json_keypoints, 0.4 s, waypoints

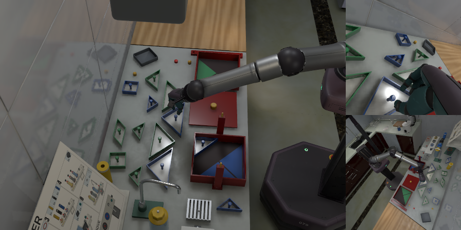R 704 313 77, 0 0 -100, 85 -53 0, 11, tips 15 28 125, 15 65 126, 7 43 74, -10 40 66, -22 40 59. Base. Camera 288 1352 1363, 25 -60 -76, -93 -38 0
{"arm": {"points": [704.7, 312.6, 196.5, 691.3, 320.8, 76.6, 717.3, 304.6, 76.5], "thumb": [15.2, 28.5, 124.7], "index": [15.2, 64.9, 125.8], "middle": [6.6, 43.4, 74.1], "ring": [-9.9, 40.3, 65.8], "little": [-21.6, 39.5, 59.4]}, "base": [0.0, 0.0, 0.000]}

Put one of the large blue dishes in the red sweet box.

{"arm": {"points": [705.2, 312.2, 191.1, 691.9, 320.5, 71.1, 718.0, 304.2, 71.0], "thumb": [15.4, 28.3, 124.7], "index": [15.2, 64.7, 125.7], "middle": [6.6, 43.4, 74.3], "ring": [-9.9, 41.1, 65.7], "little": [-21.8, 39.6, 58.9]}}
